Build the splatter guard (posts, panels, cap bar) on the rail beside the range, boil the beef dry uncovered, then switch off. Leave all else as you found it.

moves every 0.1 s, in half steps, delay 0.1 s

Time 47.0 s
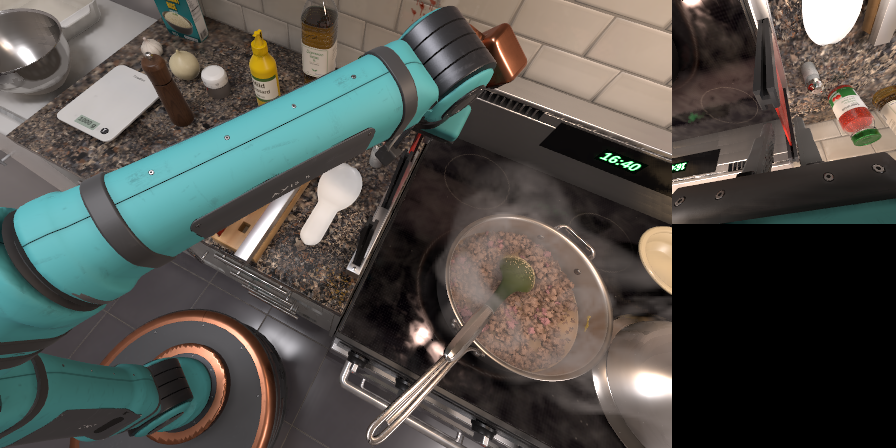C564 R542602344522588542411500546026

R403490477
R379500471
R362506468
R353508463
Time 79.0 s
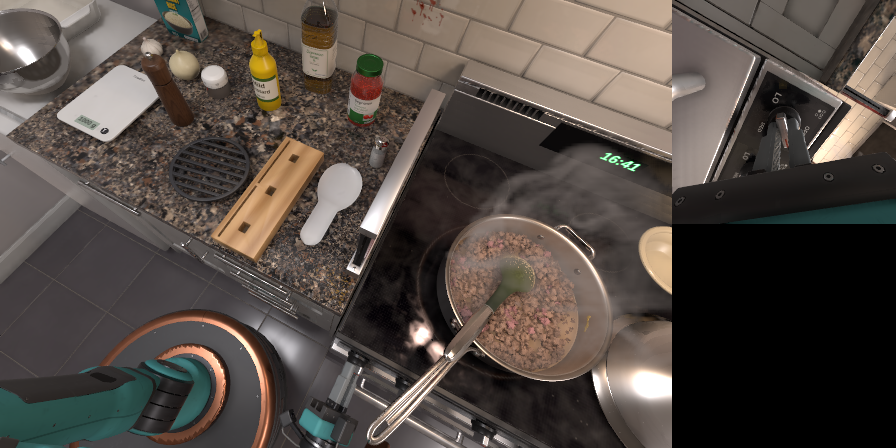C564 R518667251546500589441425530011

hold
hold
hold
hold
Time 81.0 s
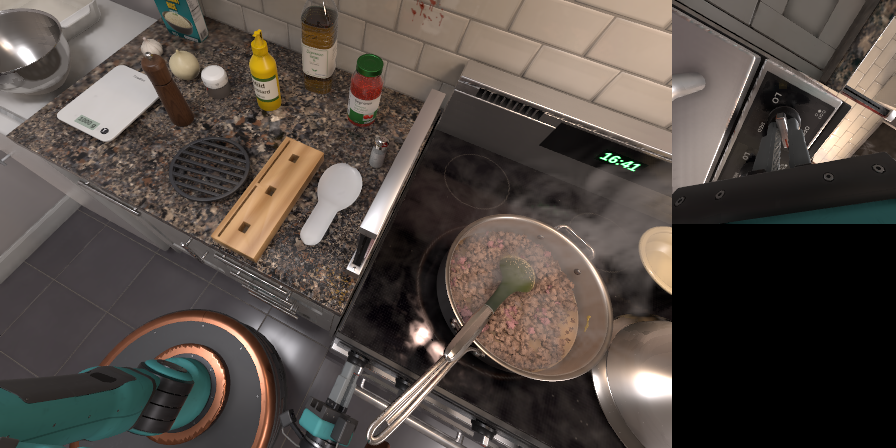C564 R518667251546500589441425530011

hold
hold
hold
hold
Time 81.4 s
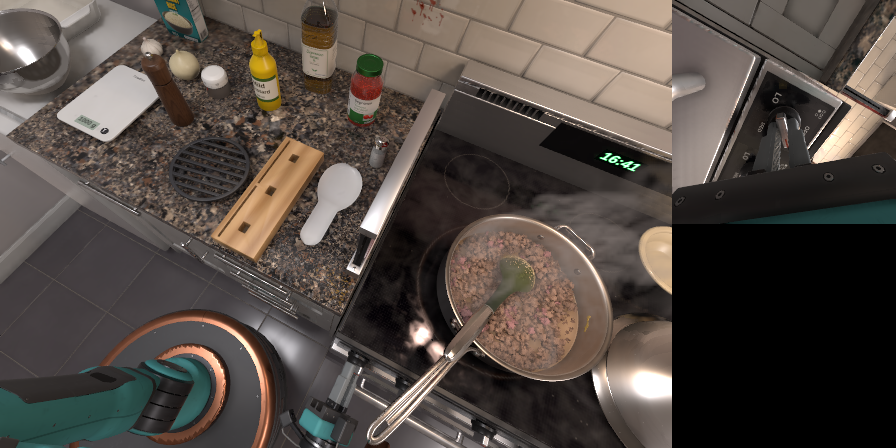C564 R518667251546500589441425530011

hold
hold
hold
hold
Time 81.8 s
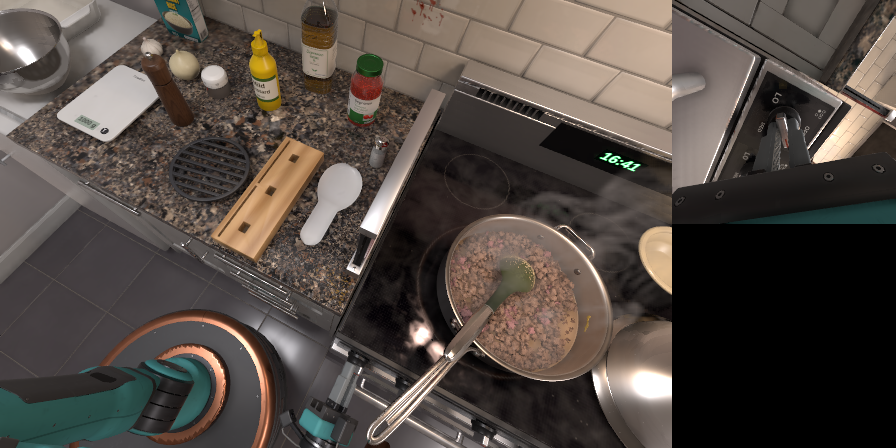C564 R518667251546500589441425530011

hold
hold
hold
hold
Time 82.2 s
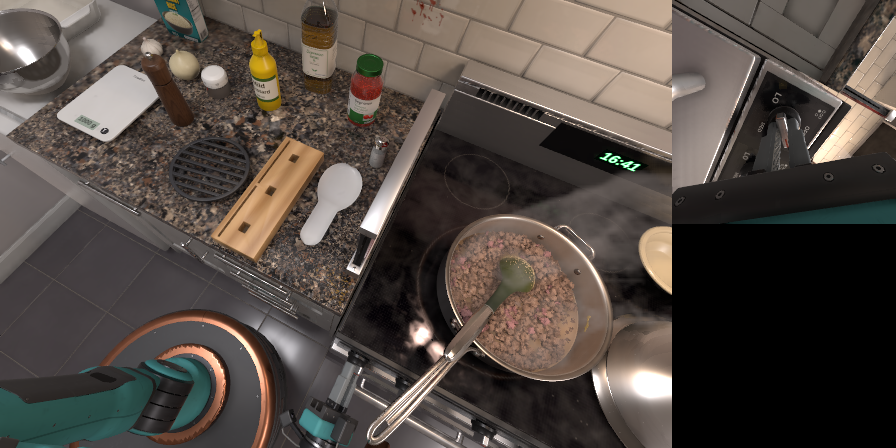C564 R518667251546500589441425530011

hold
hold
hold
hold
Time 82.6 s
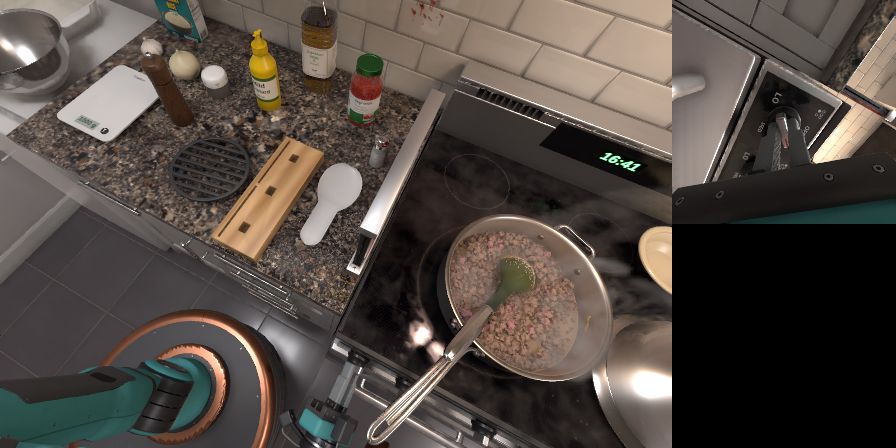C564 R518667251546500589441425530011

hold
hold
hold
hold
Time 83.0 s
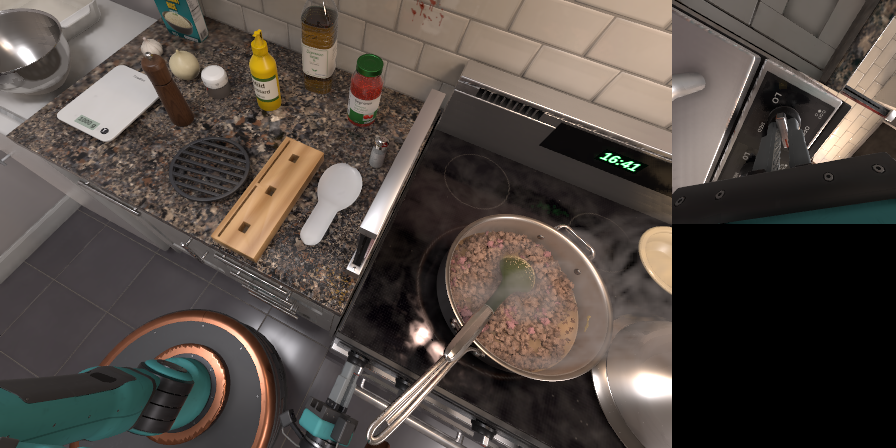C564 R518667251546500589441425530011

hold
hold
hold
hold
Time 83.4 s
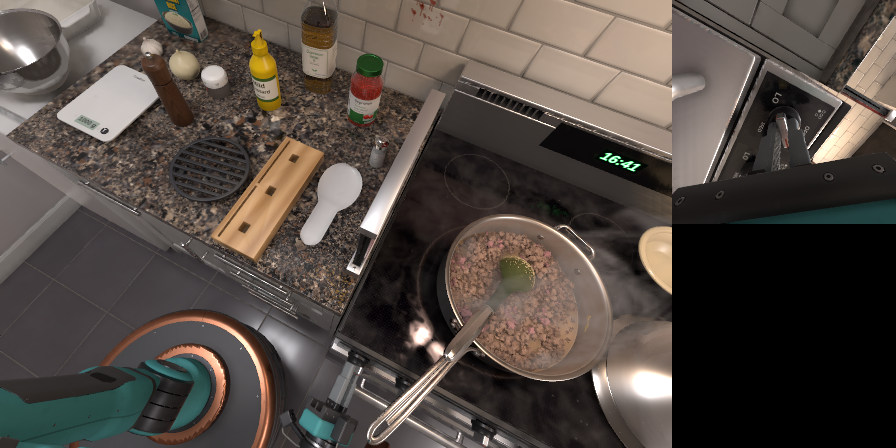C564 R518667251546500589441425530011

hold
hold
hold
hold
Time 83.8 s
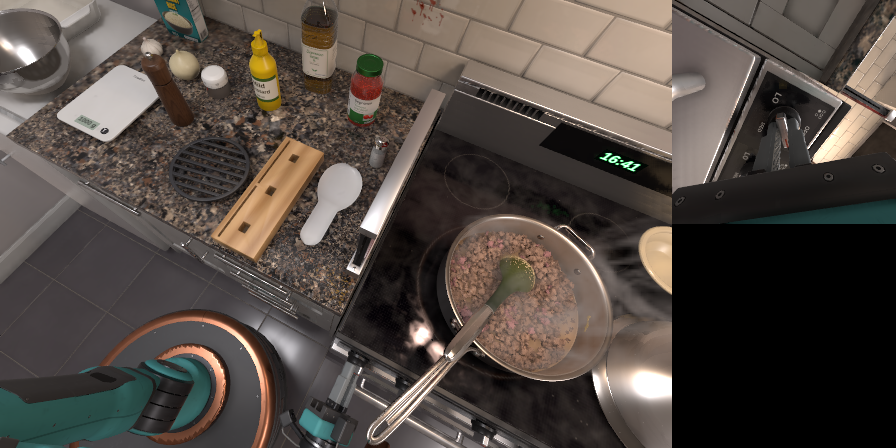C564 R518667251546500589441425530011

hold
hold
hold
hold
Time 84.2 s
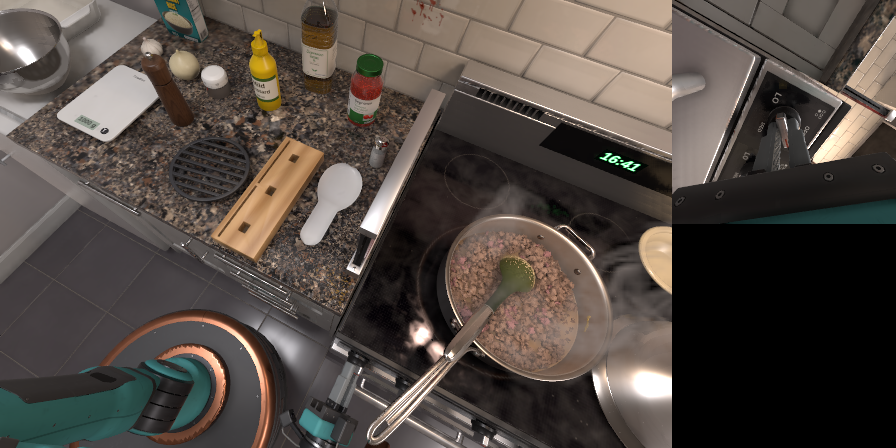C564 R518667251546500589441425530011

hold
hold
hold
hold
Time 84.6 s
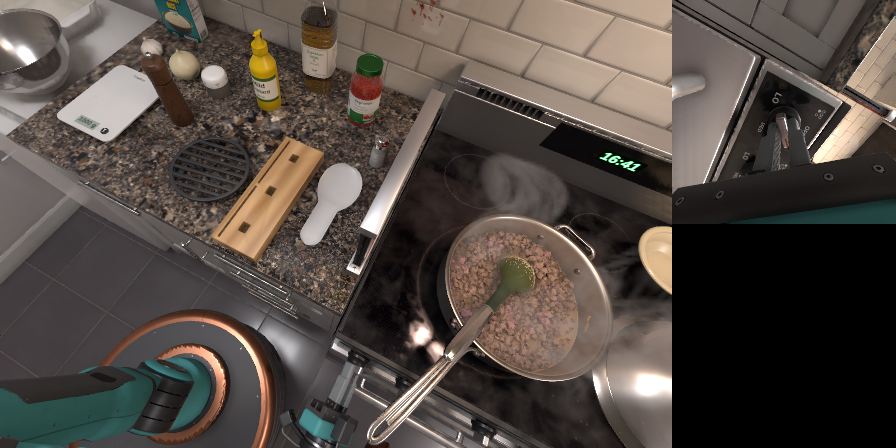C564 R518667251546500589441425530011

hold
hold
hold
hold
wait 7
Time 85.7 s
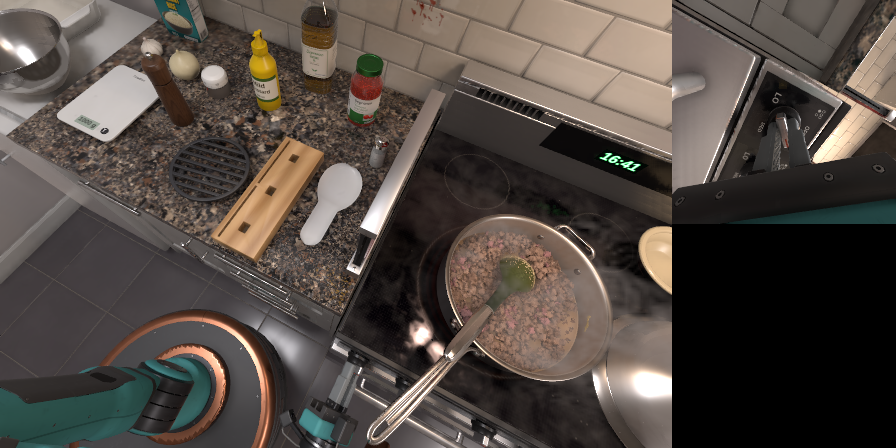C564 R518667251546500589441425530011

hold
hold
hold
hold
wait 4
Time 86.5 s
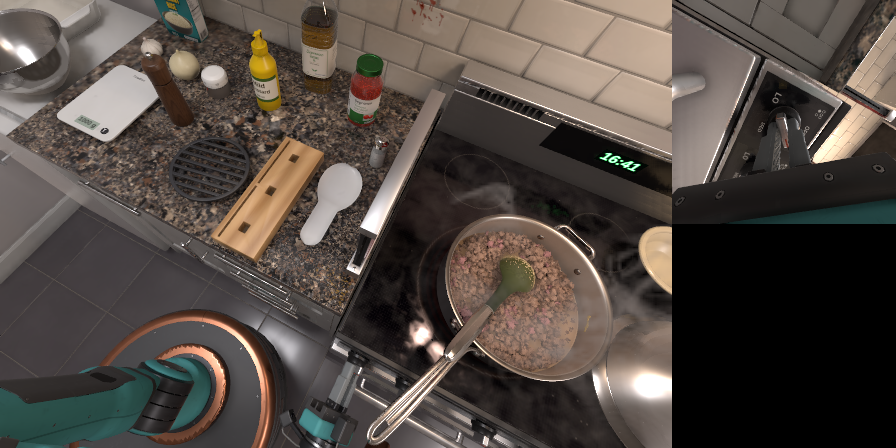C564 R518667251546500589441425530011

hold
hold
hold
hold
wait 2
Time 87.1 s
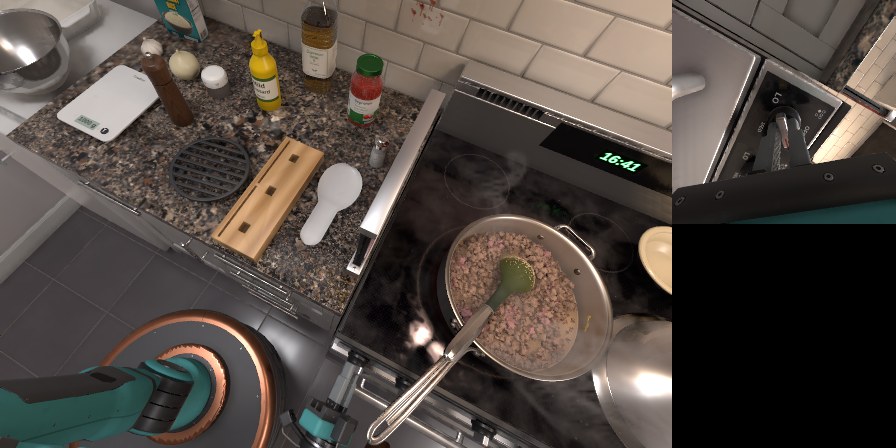C564 R518667251546500589441425530011

hold
hold
hold
hold
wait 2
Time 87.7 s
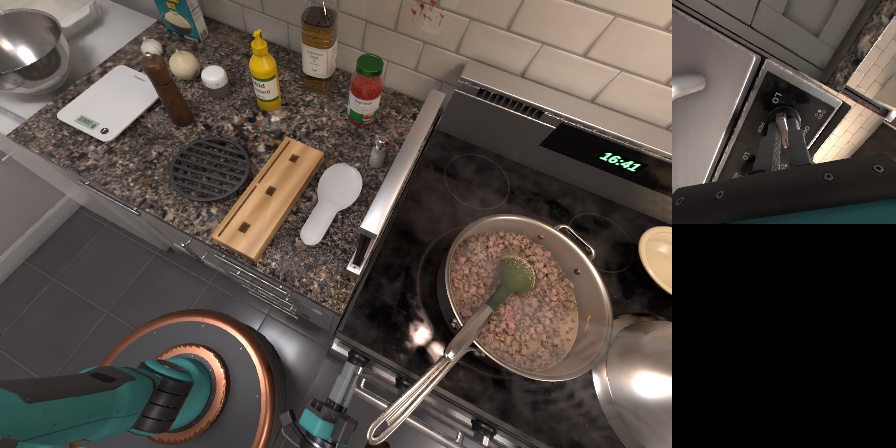C564 R518667251546500589441425530011

hold
hold
hold
hold
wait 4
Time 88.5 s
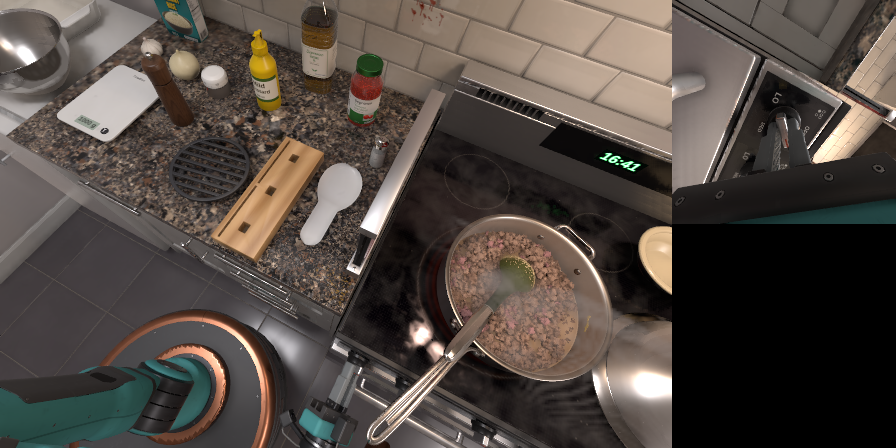C564 R518667251546500589441425530011

hold
hold
hold
hold
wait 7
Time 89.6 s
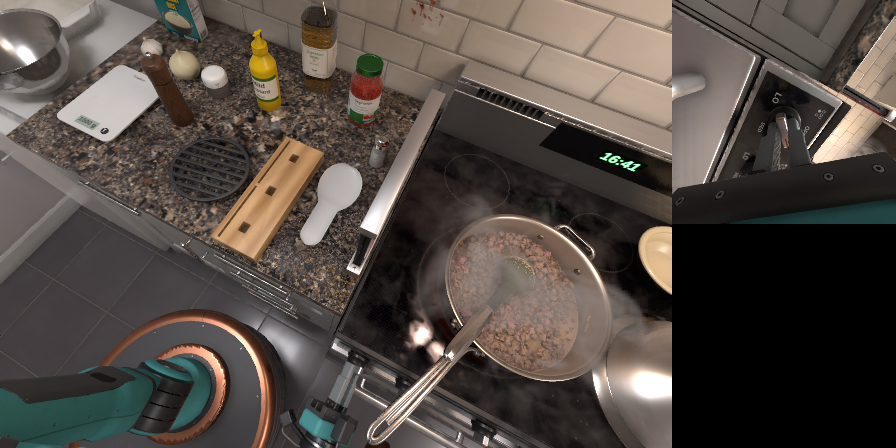C564 R518667251546500589441425530011

hold
hold
hold
hold
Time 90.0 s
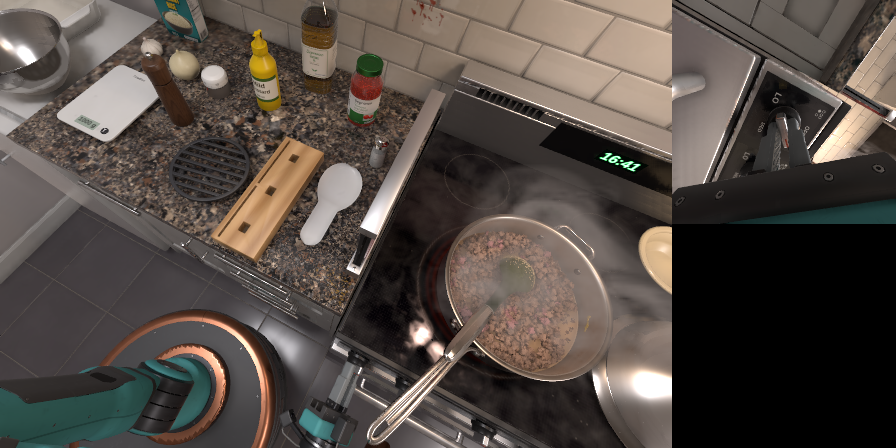C564 R518667251546500589441425530011

hold
hold
hold
hold
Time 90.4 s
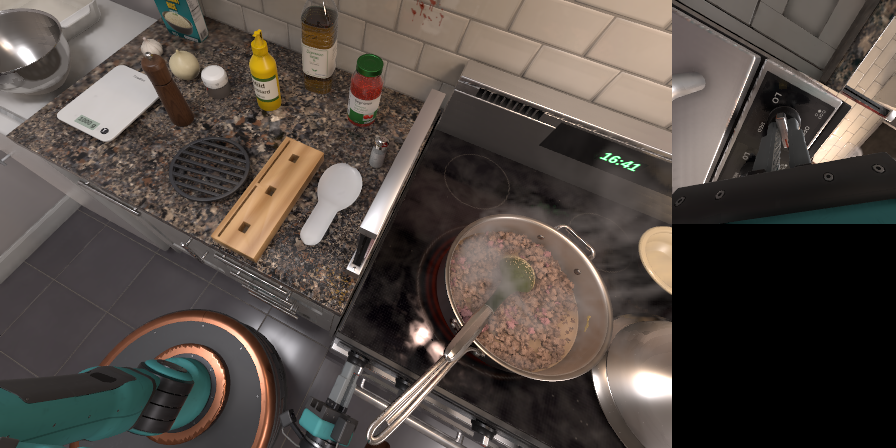C564 R518667251546500589441425530011

hold
hold
hold
hold
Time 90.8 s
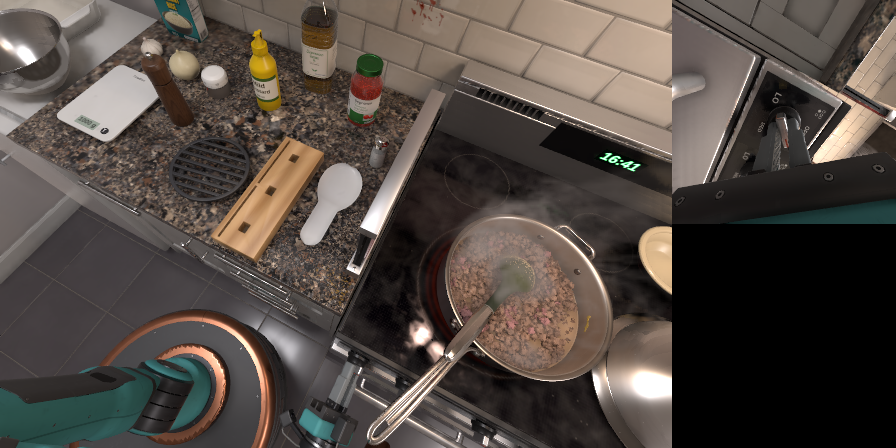C564 R518667251546500589441425530011

hold
hold
hold
hold
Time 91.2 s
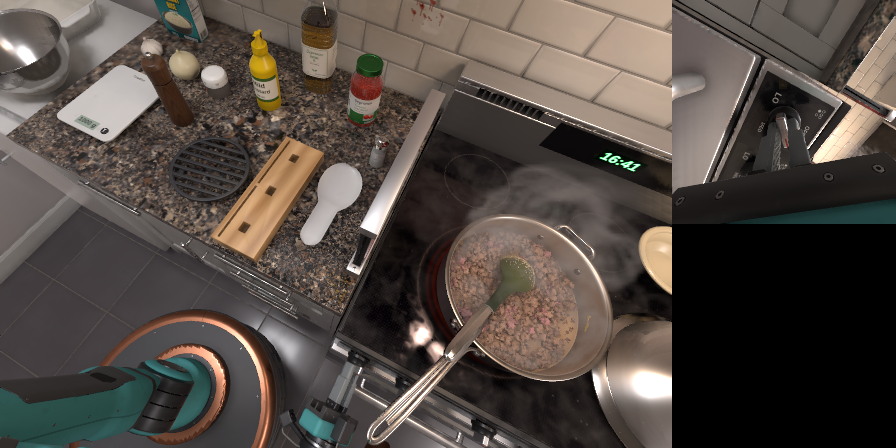C564 R518667251546500589441425530011

hold
hold
hold
hold
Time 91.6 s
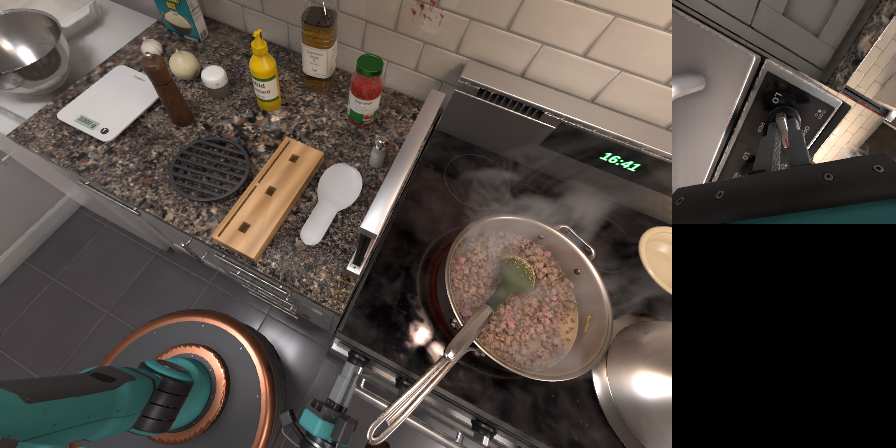C564 R518667251546500589441425530011

hold
hold
hold
hold
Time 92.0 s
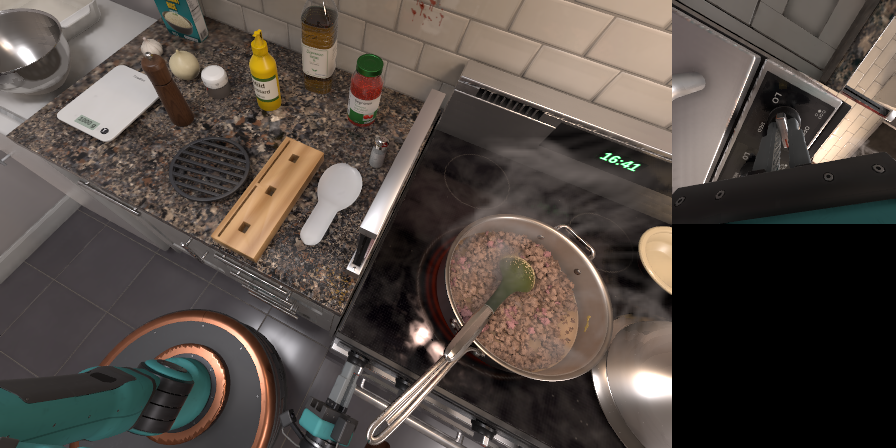C564 R518667251546500589441425530011

hold
hold
hold
hold
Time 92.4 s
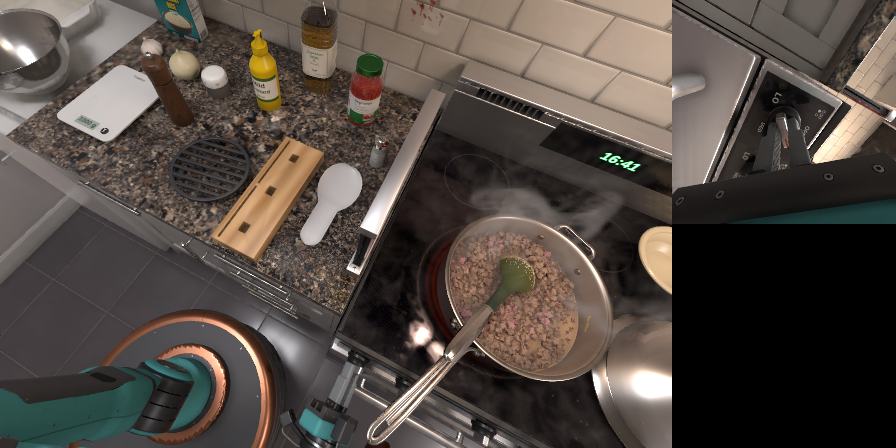C564 R518667251546500589441425530011

hold
hold
hold
hold
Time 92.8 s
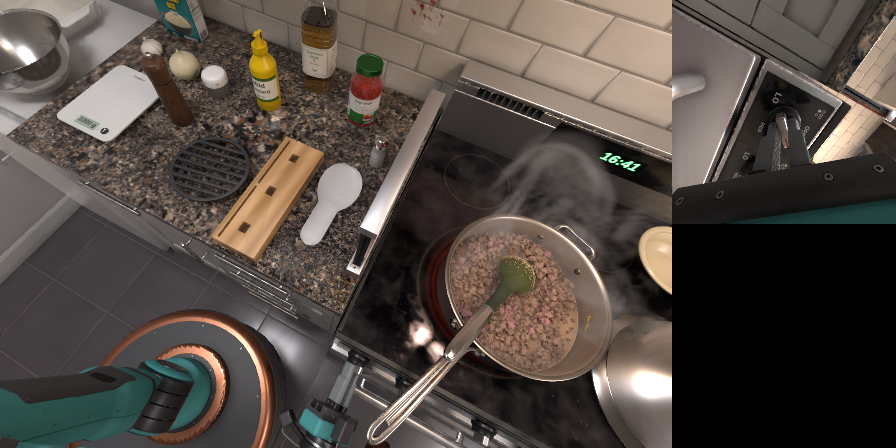C564 R518667251546500589441425530011

hold
hold
hold
hold
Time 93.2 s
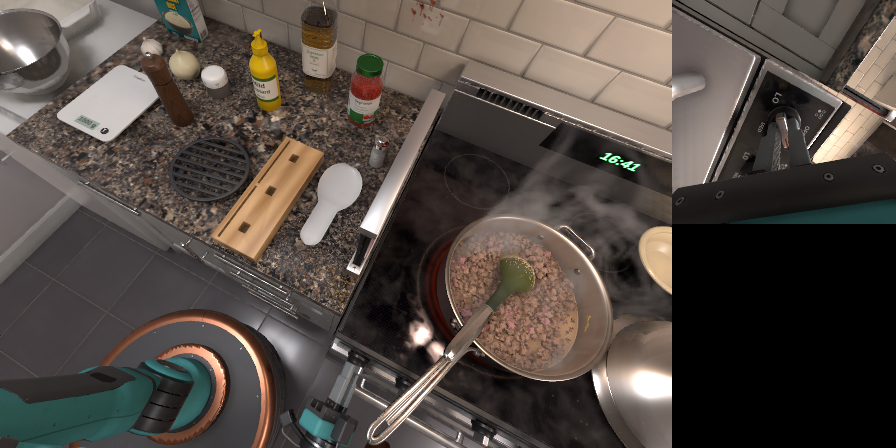C564 R518667251546500589441425530011

hold
hold
hold
hold
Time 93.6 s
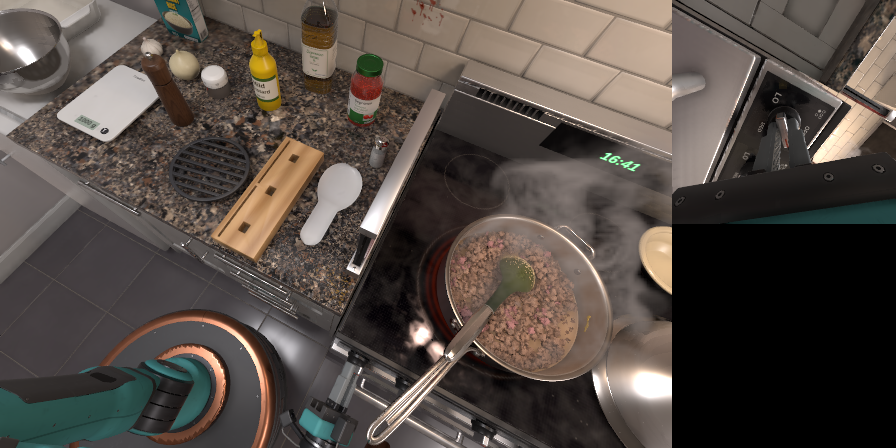C564 R518667251546500589441425530011

hold
hold
hold
hold
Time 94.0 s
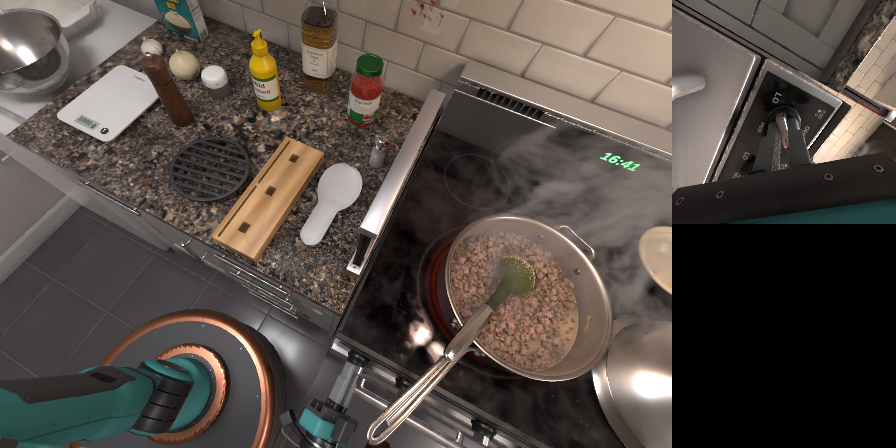C564 R518667251546500589441425530011

hold
hold
hold
hold
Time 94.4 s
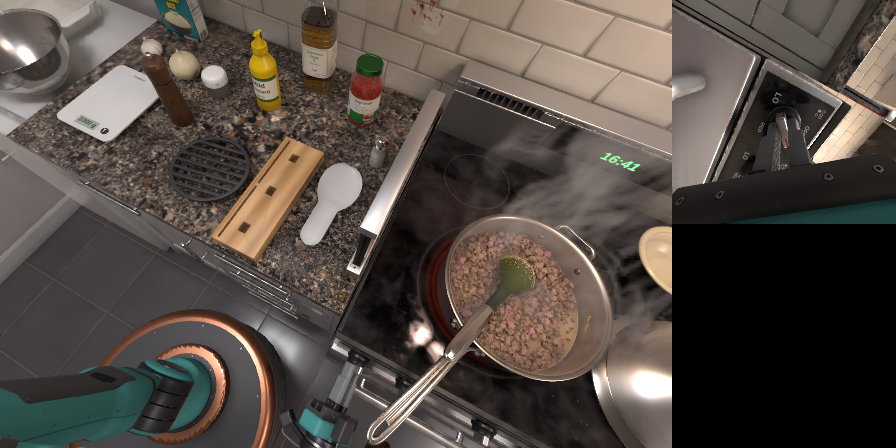C564 R518667251546500589441425530011

hold
hold
hold
hold
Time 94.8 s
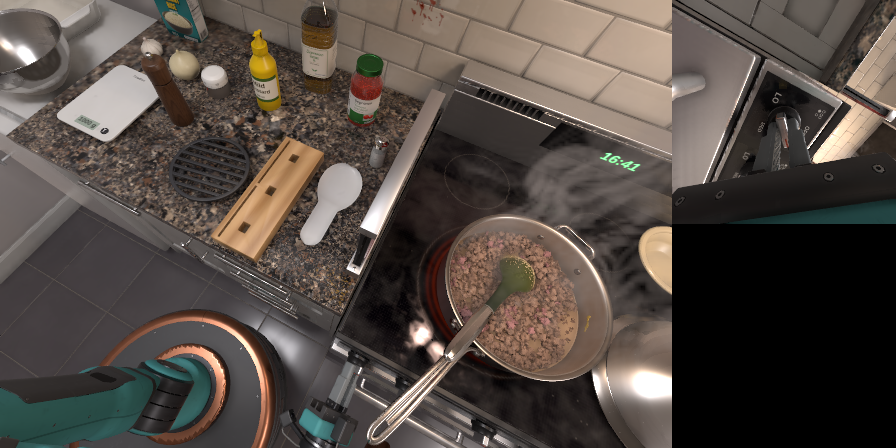C564 R518667251546500589441425530011

hold
hold
hold
hold
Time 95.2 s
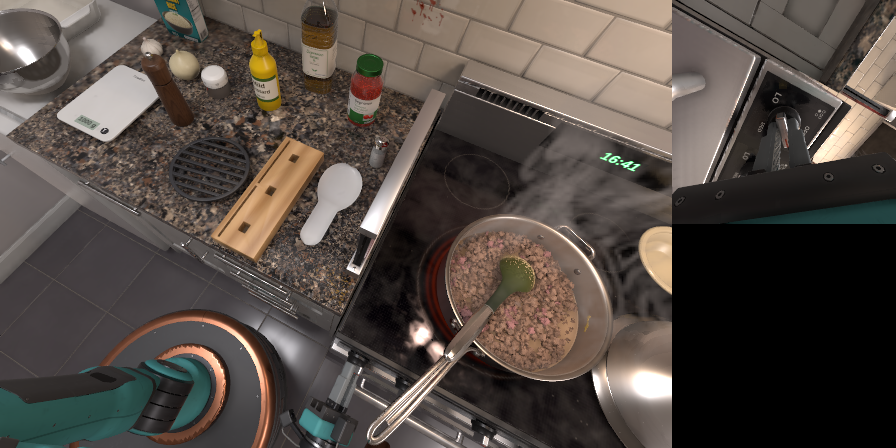C564 R518667251546500589441425530011

hold
hold
hold
hold
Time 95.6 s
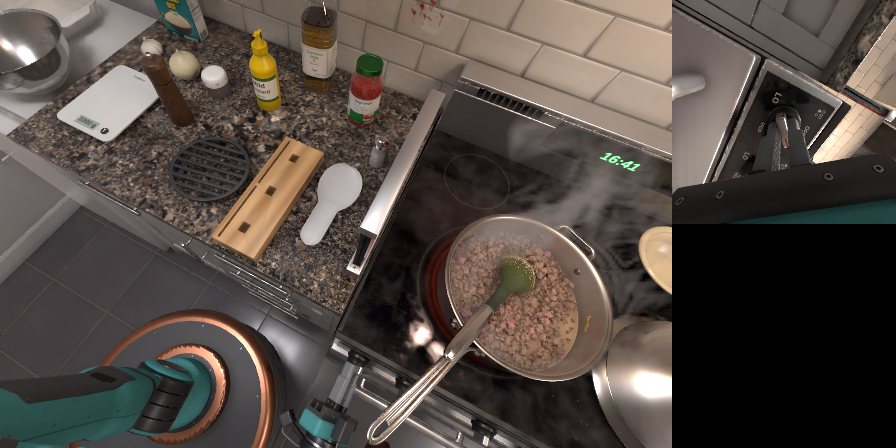C564 R518667251546500589441425530011

hold
hold
hold
hold
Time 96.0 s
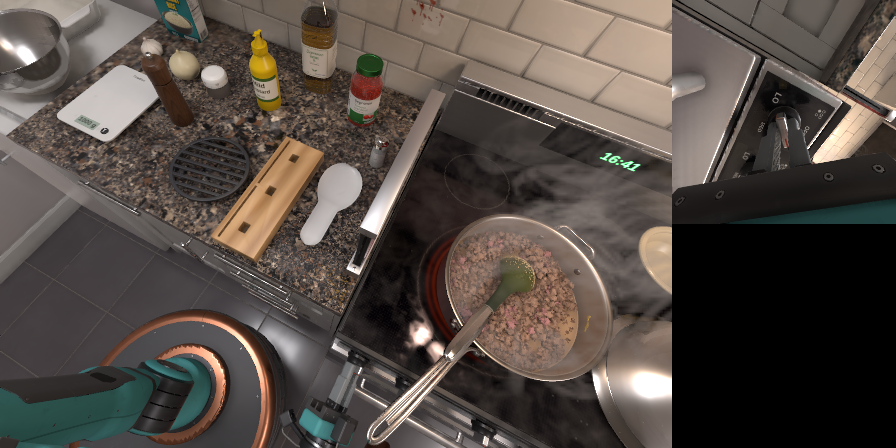C564 R518667251546500589441425530011

hold
hold
hold
hold
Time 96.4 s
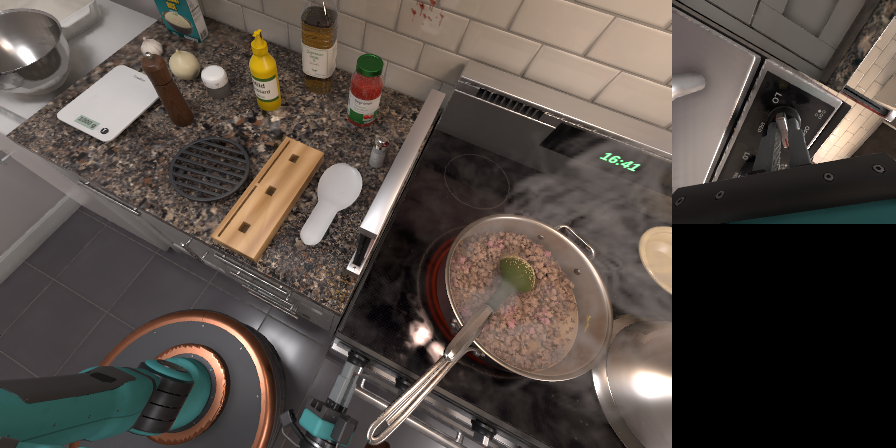C564 R518667251546500589441425530011

hold
hold
hold
hold
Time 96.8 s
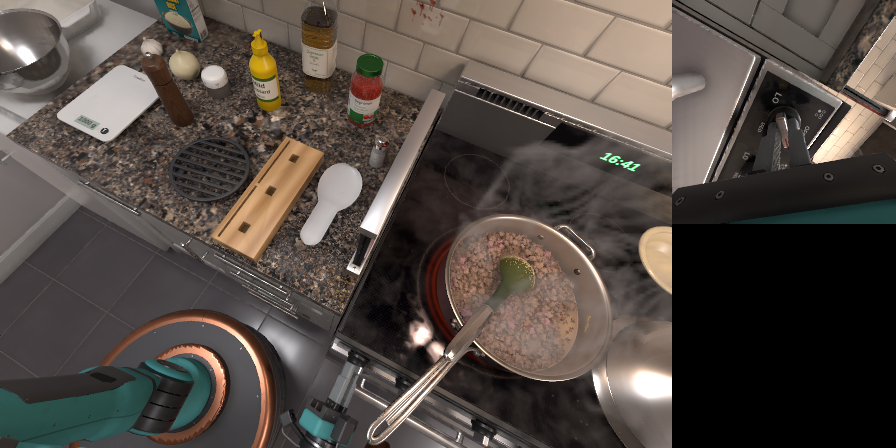C564 R518667251546500589441425530011

hold
hold
hold
hold
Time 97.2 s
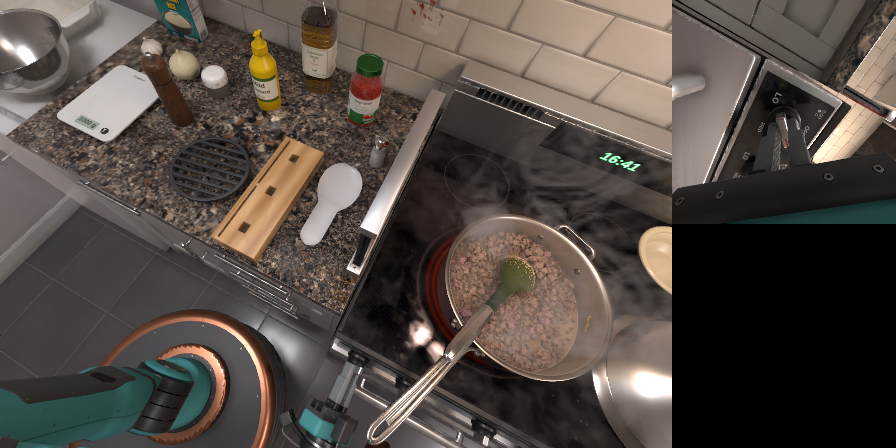C564 R518667251546500589441425530011

hold
hold
hold
hold
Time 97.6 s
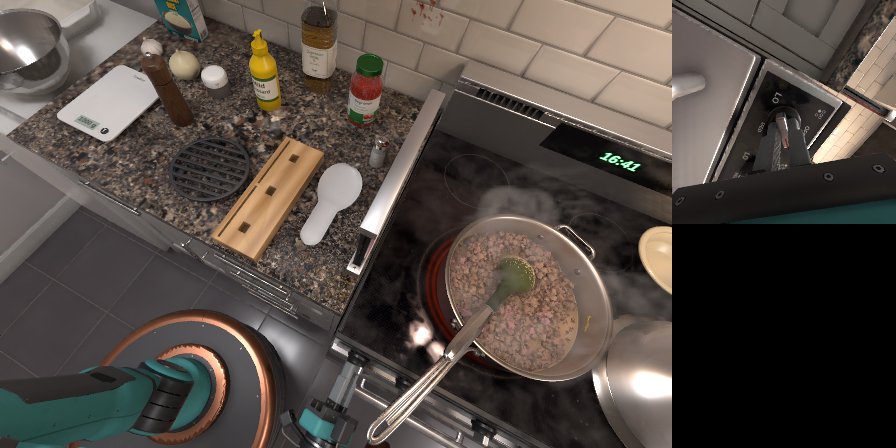C564 R518667251546500589441425530011

hold
hold
hold
hold
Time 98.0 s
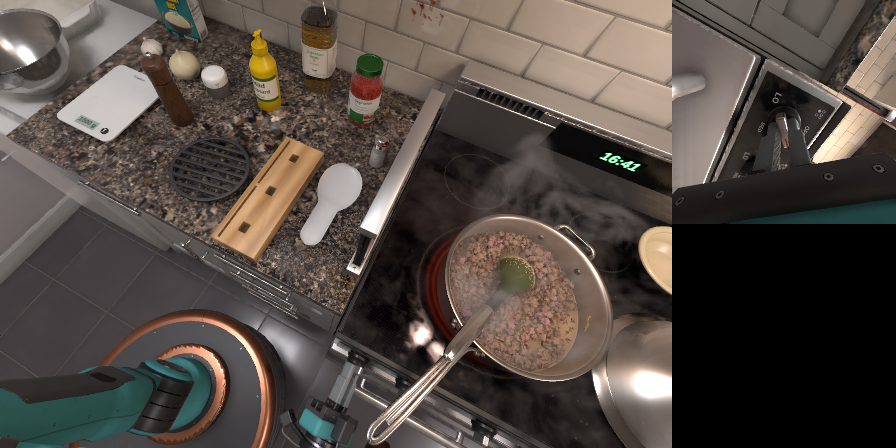C564 R518667251546500589441425530011

hold
hold
hold
hold
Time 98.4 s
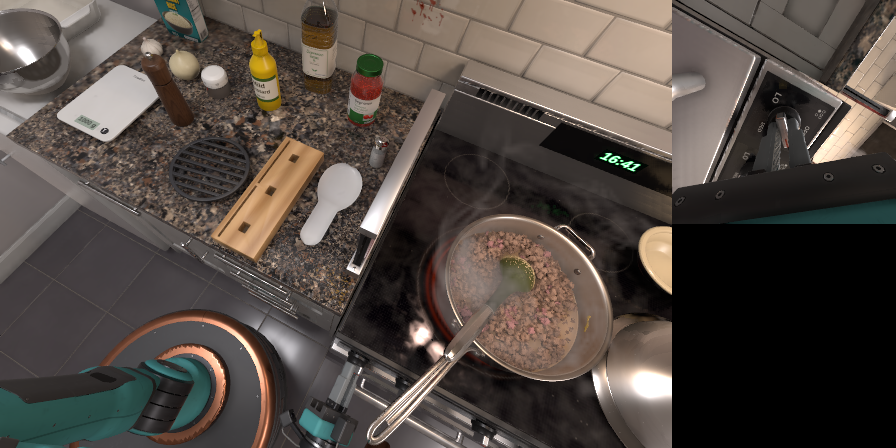C564 R518667251546500589441425530011

hold
hold
hold
hold
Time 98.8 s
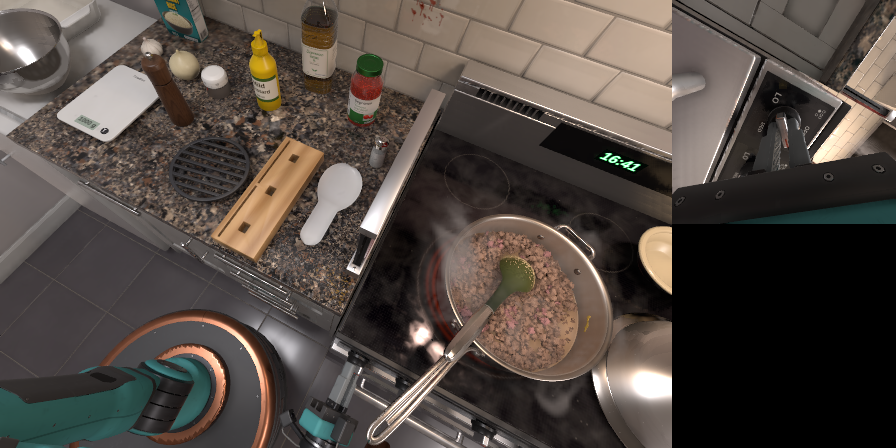C564 R518667251546500589441425530011

hold
hold
hold
hold
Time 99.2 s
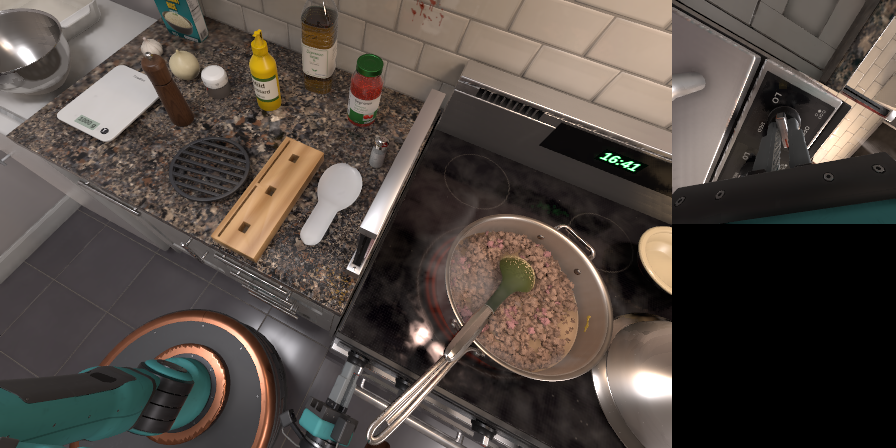C564 R518667251546500589441425530011

hold
hold
hold
hold
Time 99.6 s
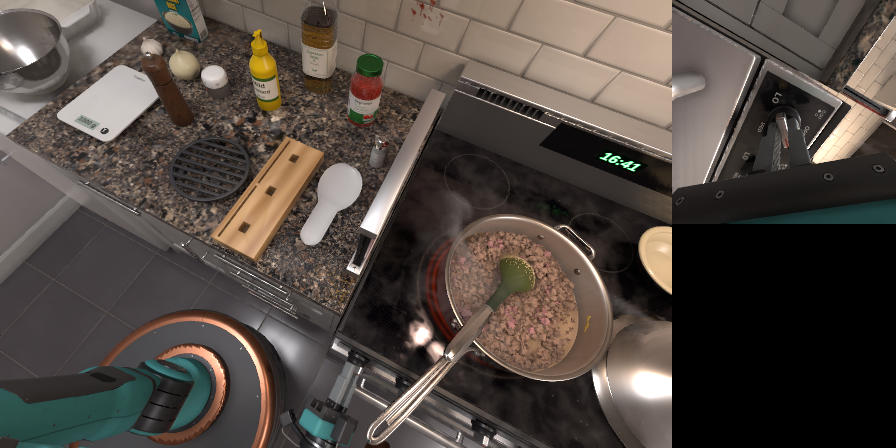C564 R518667251546500589441425530011

hold
hold
hold
hold
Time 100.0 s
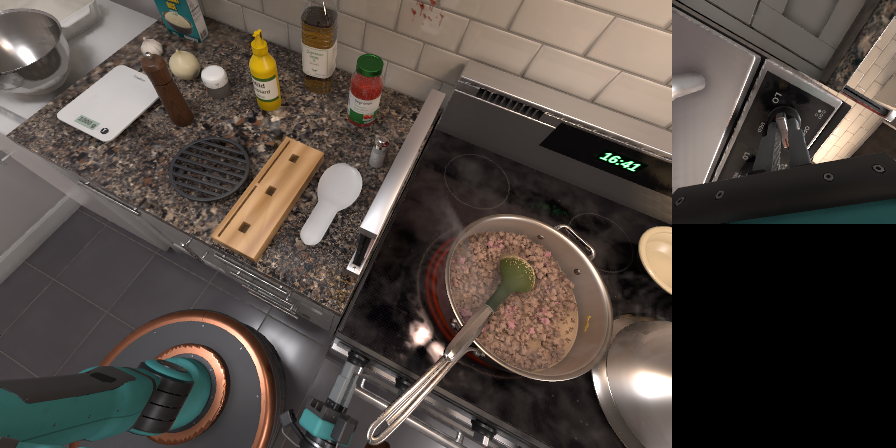C564 R518667251546500589441425530011

hold
hold
hold
hold
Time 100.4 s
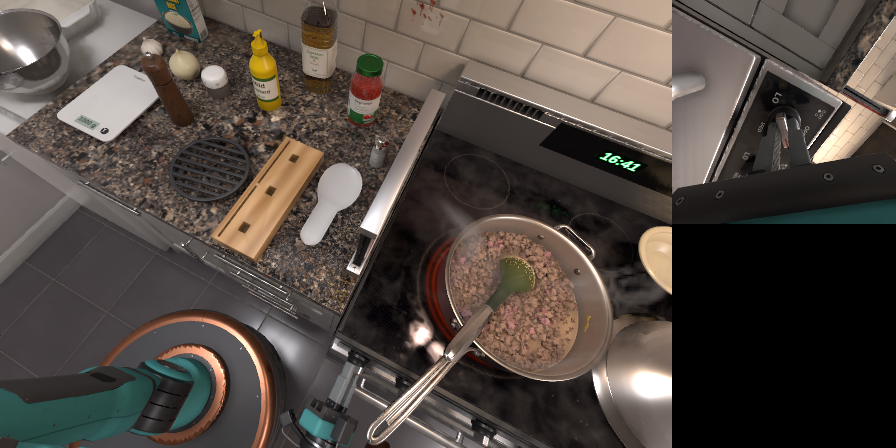C564 R518667251546500589441425530011

hold
hold
hold
hold
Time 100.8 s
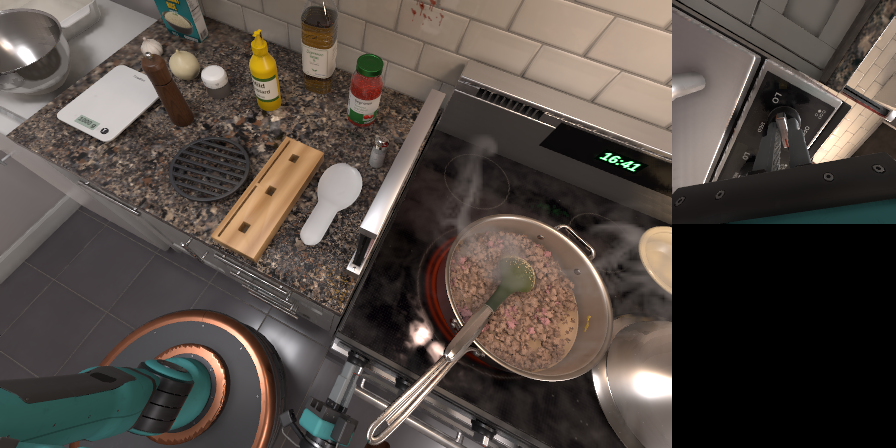C564 R518667251546500589441425530011

hold
hold
hold
hold
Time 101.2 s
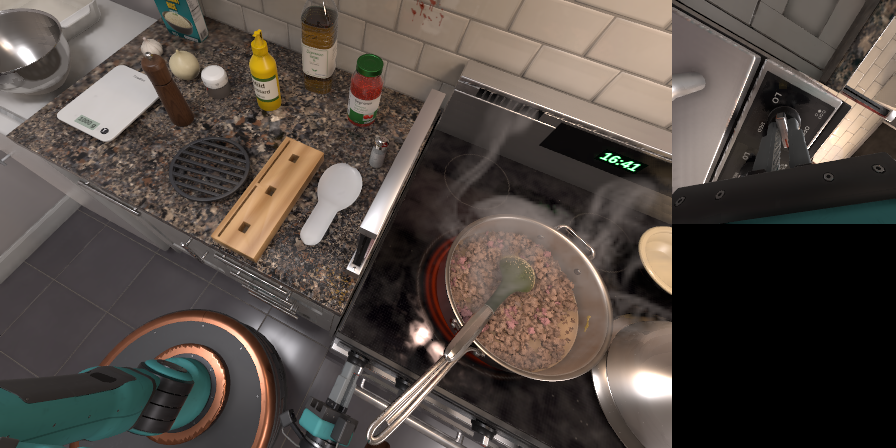C564 R518667251546500589441425530011

hold
hold
hold
hold
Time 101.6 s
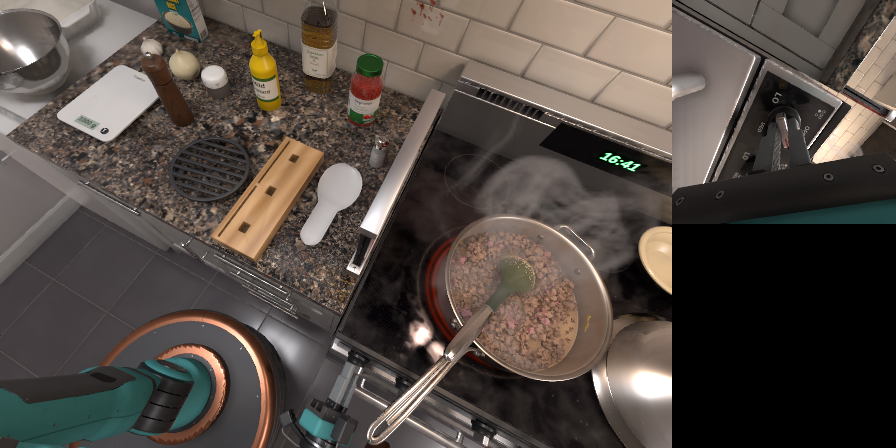C564 R518667251546500589441425530011

hold
hold
hold
hold
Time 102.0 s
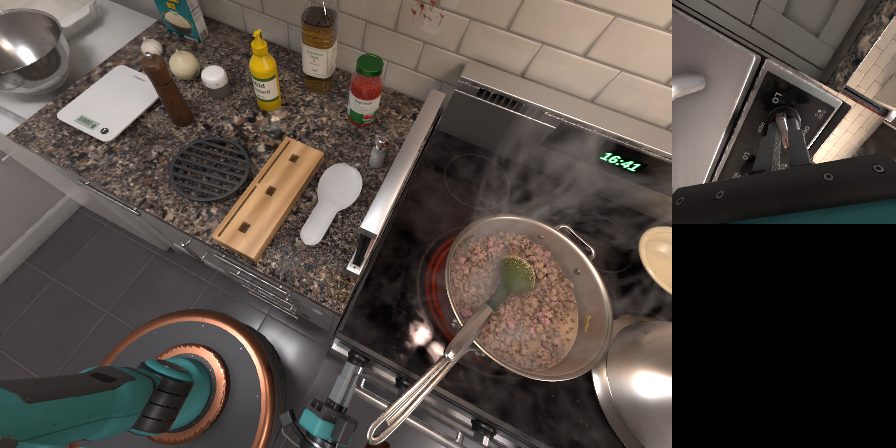C564 R518667251546500589441425530011

hold
hold
hold
hold
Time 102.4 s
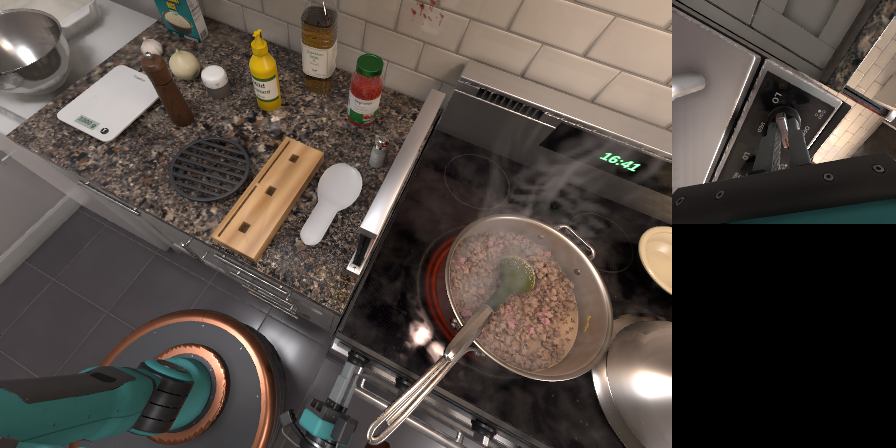C564 R518667251546500589441425530011

hold
hold
hold
hold
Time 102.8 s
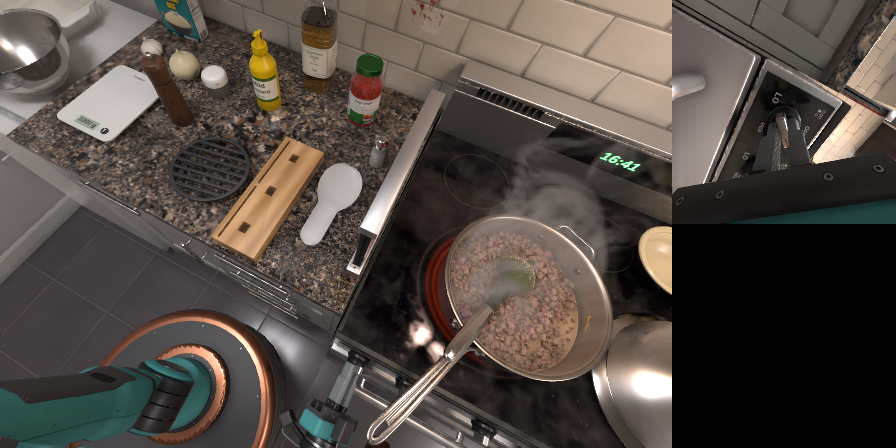C564 R518667251546500589441425530011

hold
hold
hold
hold
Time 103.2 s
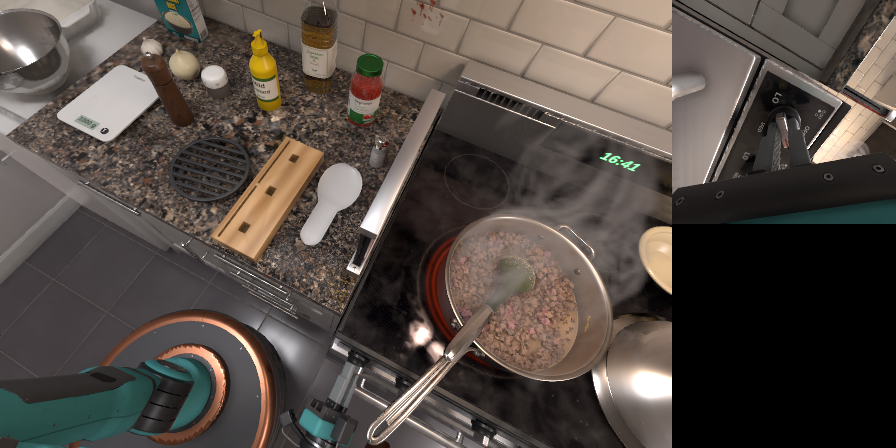C564 R518667251546500589441425530011

hold
hold
hold
hold
